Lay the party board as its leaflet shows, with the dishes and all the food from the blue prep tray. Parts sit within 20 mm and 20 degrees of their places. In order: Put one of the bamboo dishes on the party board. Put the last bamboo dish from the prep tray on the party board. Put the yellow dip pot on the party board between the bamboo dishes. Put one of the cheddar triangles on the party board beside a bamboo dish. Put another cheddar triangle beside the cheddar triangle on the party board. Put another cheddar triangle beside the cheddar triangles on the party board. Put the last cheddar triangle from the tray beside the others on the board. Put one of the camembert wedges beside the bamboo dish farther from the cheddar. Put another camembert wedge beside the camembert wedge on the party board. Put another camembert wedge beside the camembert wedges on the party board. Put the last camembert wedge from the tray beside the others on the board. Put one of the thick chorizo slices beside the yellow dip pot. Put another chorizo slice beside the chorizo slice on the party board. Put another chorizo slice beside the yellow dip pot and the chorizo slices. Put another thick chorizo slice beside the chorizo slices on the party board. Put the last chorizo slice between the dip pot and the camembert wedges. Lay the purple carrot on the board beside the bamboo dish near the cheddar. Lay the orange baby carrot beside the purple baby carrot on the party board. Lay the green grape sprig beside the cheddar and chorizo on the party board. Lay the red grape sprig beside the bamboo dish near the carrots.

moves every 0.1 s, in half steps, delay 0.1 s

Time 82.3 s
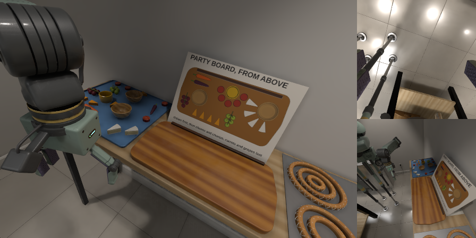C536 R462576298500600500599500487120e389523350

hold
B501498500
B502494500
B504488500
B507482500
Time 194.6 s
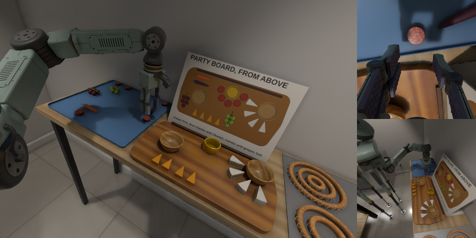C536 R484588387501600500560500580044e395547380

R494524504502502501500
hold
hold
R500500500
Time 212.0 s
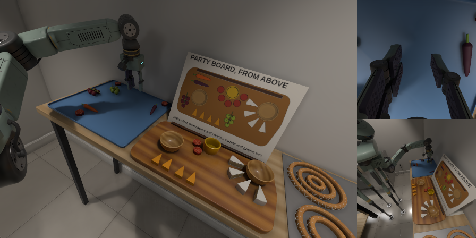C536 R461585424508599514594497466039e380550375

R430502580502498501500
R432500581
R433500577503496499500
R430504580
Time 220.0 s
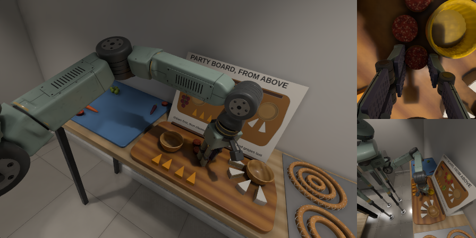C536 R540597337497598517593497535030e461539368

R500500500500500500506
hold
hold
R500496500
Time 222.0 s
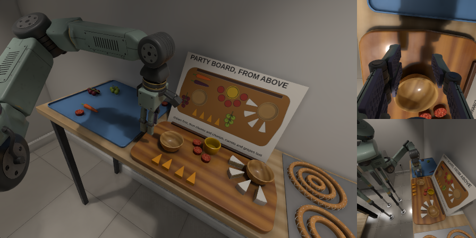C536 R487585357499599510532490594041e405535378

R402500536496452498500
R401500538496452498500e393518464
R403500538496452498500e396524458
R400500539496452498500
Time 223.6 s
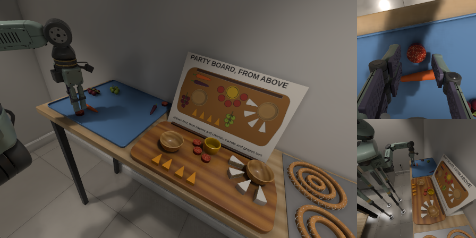C536 R413594384501600500421500561041e340548334

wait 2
R500502500
R500512500
R500524500
R500532500
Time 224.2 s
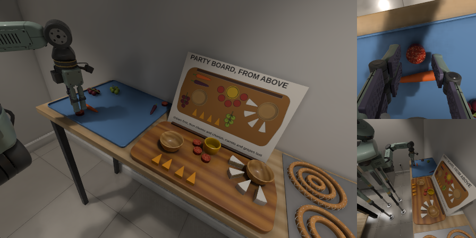C536 R413595384500600500421500562041e339548334

R500534500
R500526500
R500516500
hold
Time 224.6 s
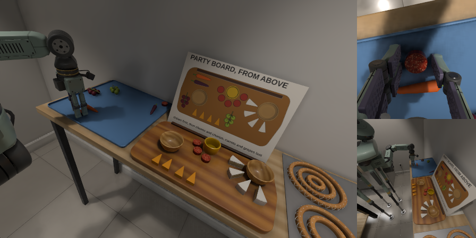C536 R413602384500600500421500562041e339551334

hold
R500500500500500500484
R500500500
hold
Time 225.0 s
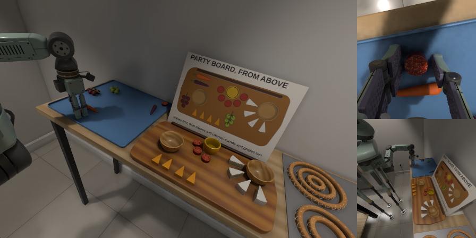C536 R413603384500600500421500562040e339552334

hold
hold
hold
R500500500500500500493
R500500500500500500504
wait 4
R500486500
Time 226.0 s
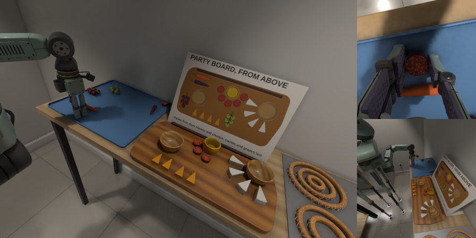C536 R413603384500600500421500562030e339552334

R500470500
R501454498
R505444498500498500500
R523440493499494502500
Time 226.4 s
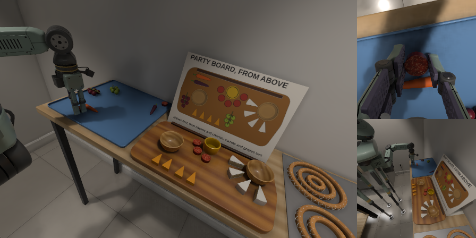C536 R413597384500600500421500562030e339549334

R544446485499488502500
R569462475500482500500
R589480466500478500500e543456540
R598494464498476499500e550480563
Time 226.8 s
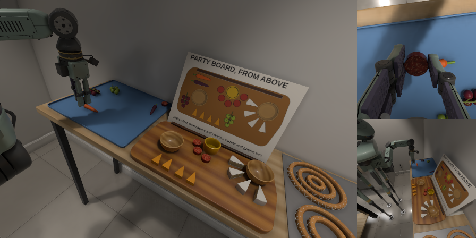C536 R425585380500600501415499552030e348537341

R600500465499476497500e556488568
R601500463499474497500e564494572
R602500461501474498500e574504579
R600500465501476498500e582504576
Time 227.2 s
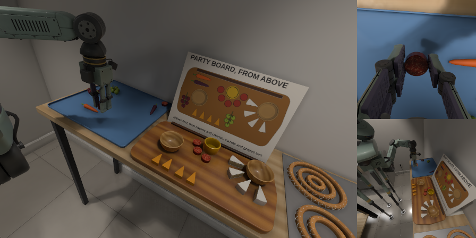C536 R448584372500600500406499535030e362535357

R597500466498476499500e589504570
R600500465498474499500e598510568
R600502465501474498500e600504555
R598500464501476498500e604502546
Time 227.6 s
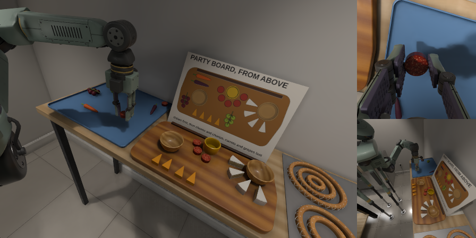C536 R467584365499600500402499519030e378536369

R599500462501476498500e608500539
R600500465501474498500e613506533
R599500467501474498500e611506523
R600500465501476498500e608500510
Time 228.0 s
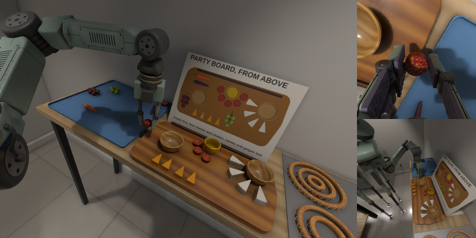C536 R492584357499600500400499498030e409536379

R598500464501476498500e609510507
R601500463499474497500e609508498
R599502467501474498500e600494485
R600500465501474498500
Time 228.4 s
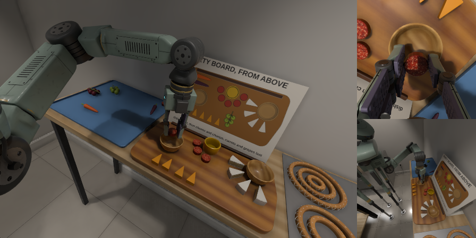C536 R511584350499600500402499481030e427537379

R601500463501476498500e602506475
R599500467501476498500e602522475
R597502468501476498500e595516467
R584508471501478498500
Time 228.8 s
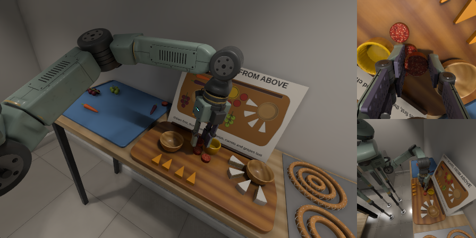C536 R533584342499600500407499463030e450538373

R568516477501482498500
R541532488499490497500
R517546497499496497500
R504548502
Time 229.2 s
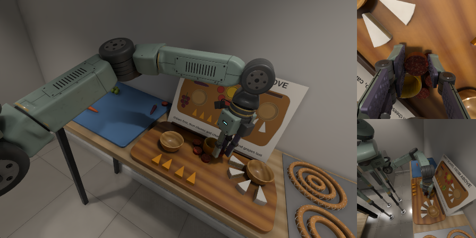C536 R548588336499600500413499451030e465540367

R501542503
R499532502
R499518502
hold
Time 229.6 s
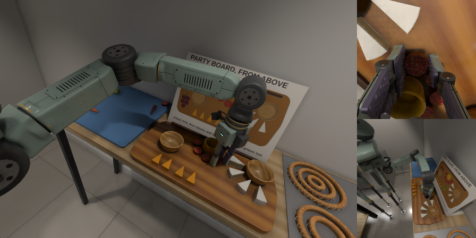C536 R549598336500600500413500450030e465544368

hold
R500502500500500500515
R500500500500500500506
hold
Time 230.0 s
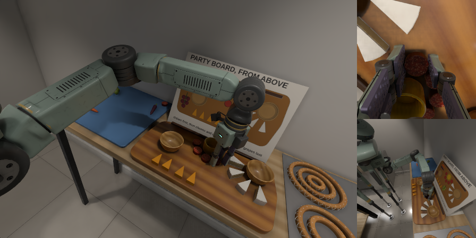C536 R549598336500600500413500450032e465544369

hold
hold
R500494500
R500484500
R500466500
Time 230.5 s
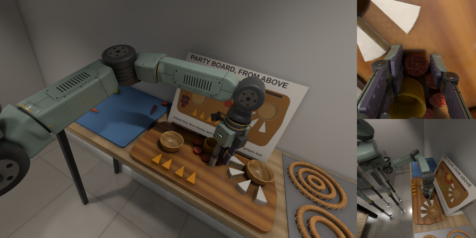C536 R549597337500600500413500450037e464543368

R497452501
R487450505500498500500
R472456513502496501500
R445474527503492499500
